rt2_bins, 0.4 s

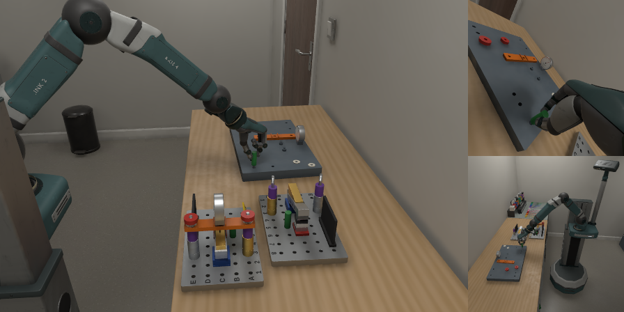R 328 -584 78, 2 -4 -100, 39 -92 5, 2, tips 15 34 124, 16 60 125, 7 44 69. Base. Camera -669 -475 596, 89 -4 -46, -6 -100 -2

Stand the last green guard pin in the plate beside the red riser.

0 158 153 155 128 128 143 255 128 128 128 128 128 128 128 128 125 128 128 128
